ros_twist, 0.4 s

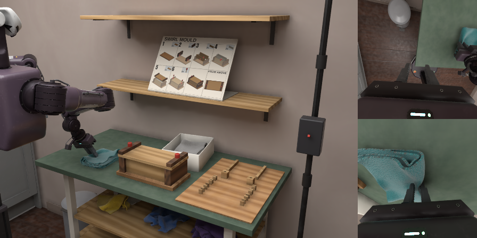R 506 22 883, 44 -20 -87, -2 97 -23, 15. L 445 302 1069, 1 -14 -99, 0 -99 14, 39. Base. Camera -703 -1145 1588, 84 46 -30, 48 -88 0

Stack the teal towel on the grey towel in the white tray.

right_twist: {linear: {x: 0.000, y: -0.004, z: 0.001}, angular: {x: -0.01, y: 0.01, z: -0.01}}
right_gripper: {position: 0.006}
left_twist: {linear: {x: 0.000, y: 0.000, z: 0.000}, angular: {x: 0.00, y: 0.00, z: 0.00}}
left_gripper: {position: 0.039}
cmd_vel: {linear: {x: 0.000, y: 0.000}, angular: {z: 0.000}}
